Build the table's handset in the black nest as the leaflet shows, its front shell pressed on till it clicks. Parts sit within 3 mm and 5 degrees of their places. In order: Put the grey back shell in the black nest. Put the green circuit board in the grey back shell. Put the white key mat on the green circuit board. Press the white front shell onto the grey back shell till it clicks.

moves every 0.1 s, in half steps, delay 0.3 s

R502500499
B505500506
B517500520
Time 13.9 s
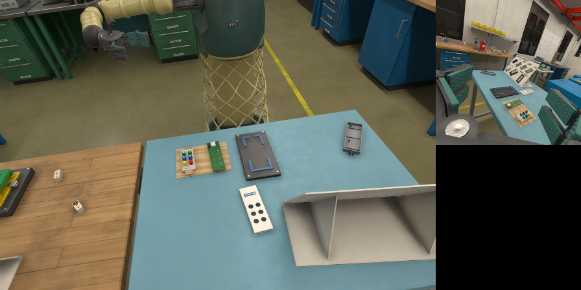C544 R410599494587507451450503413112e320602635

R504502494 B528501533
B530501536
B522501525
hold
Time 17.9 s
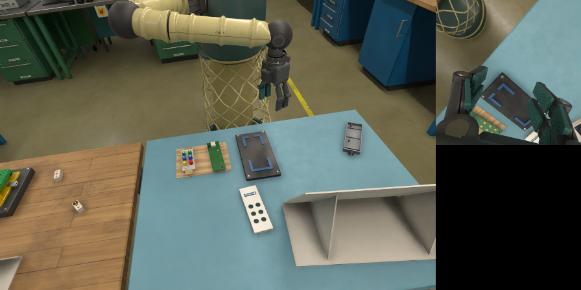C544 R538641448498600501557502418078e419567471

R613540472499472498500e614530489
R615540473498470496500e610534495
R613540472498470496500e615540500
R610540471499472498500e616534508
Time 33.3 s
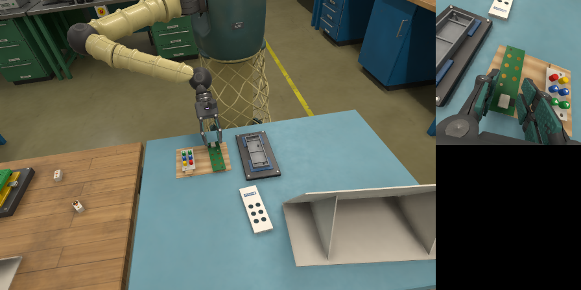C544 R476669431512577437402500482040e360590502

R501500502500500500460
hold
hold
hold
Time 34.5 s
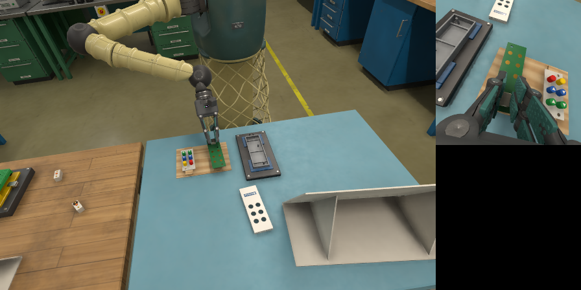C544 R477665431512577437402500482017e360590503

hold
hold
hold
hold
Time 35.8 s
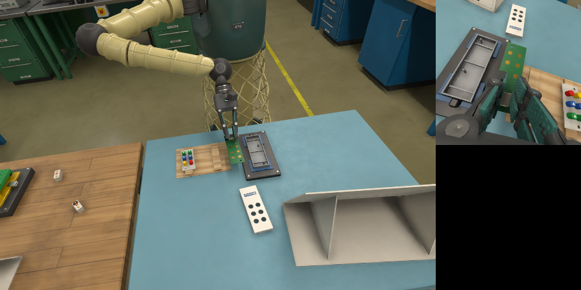C544 R497661430509577437401499485017e378588488

R518500501
hold
hold
hold
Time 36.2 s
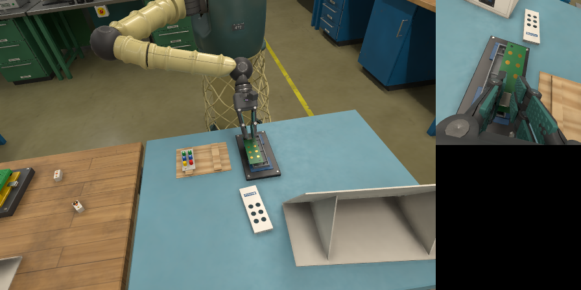C544 R512662430506577437401499489017e392587479

R506502504
R512506508499500498500
R512508508
R512508508
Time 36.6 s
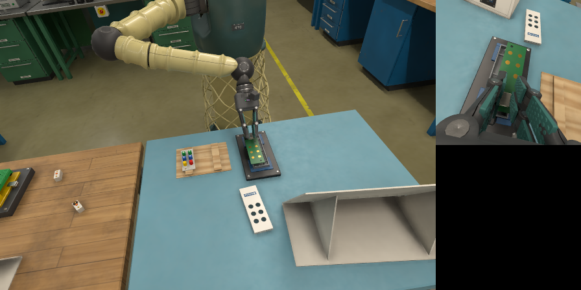C544 R512662430507577437401499489017e393587479

R509512505e502526499
R503514501e496528502
R500516500e498516501
R500514500
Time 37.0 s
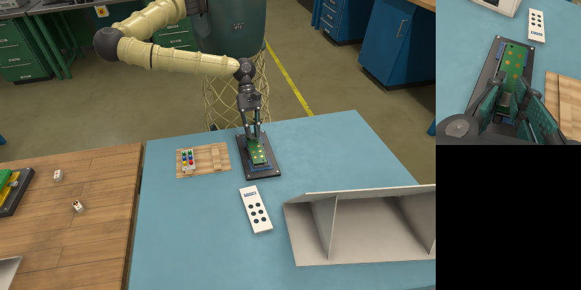C544 R515664431507577437401500489017e395588478

R503508501
hold
hold
R500500500
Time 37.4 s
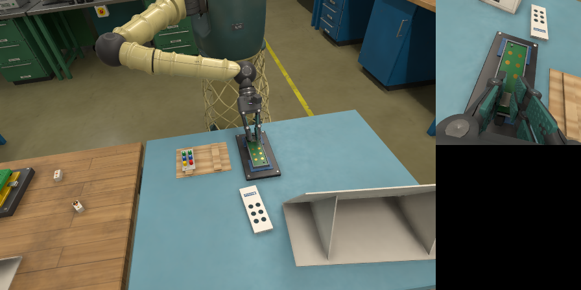C544 R515667431507577436401500489017e395593478

R500500500500500500515
R500500500500500500508
hold
hold
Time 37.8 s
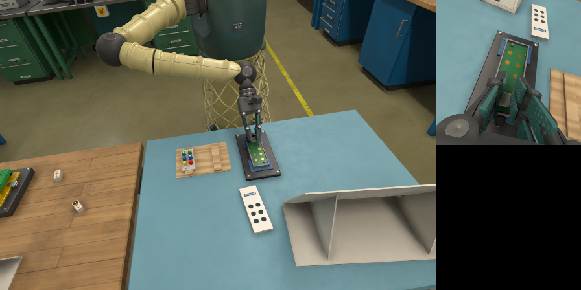C544 R515667431507577436401500489018e395593478

hold
hold
R500498500
R500486500
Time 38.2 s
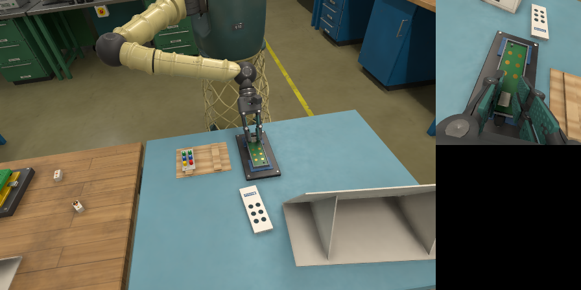C544 R515667431507577436401500489025e395593478

R496472500504506500500
R481472498518526501500e509488496
R465480496532550498500
R455492494541564494500e515502493
R450498492541572490500e505510497
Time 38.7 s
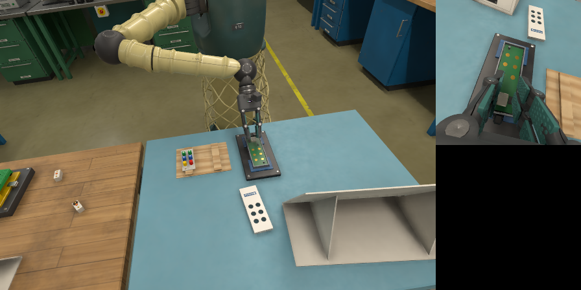C544 R514664431504579438400500493025e395591478

R446500494539576484500e489514505
R446500494535578480500e481522511
R446502494529580478500e466528518
R446500492524580476500e460520523
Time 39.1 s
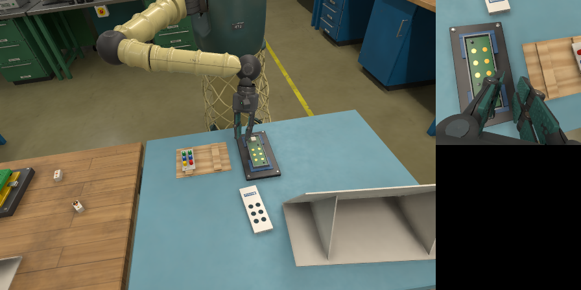C544 R504662430486593467409501541025e397591477

R446502492518580476500e450524530
R445496490510582478500e447516533
R443502491505584487500e448518535
R444500488501586493500e457510531
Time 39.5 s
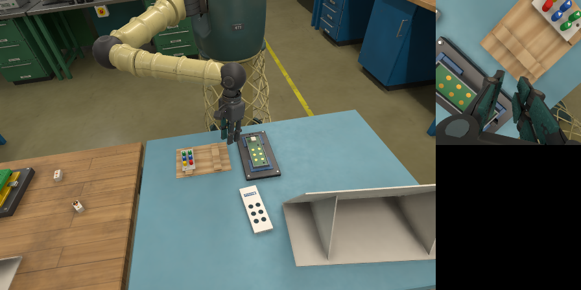C544 R492662428492600495449500586025e390596481

R444502488499586498500e463500526
R442502489500586500500e465500525
R442498489500586500500e469500523
R442498489500586500500e468504526
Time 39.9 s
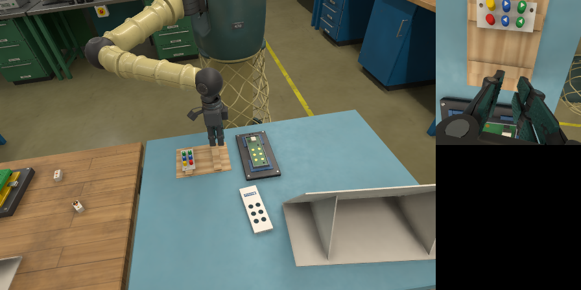C544 R480662425500600500512500599025e379599488

R445500490500586500500e470502525
R445500490500584500500e472500524
R449498490500574500500e473502523
R457498493500562500500
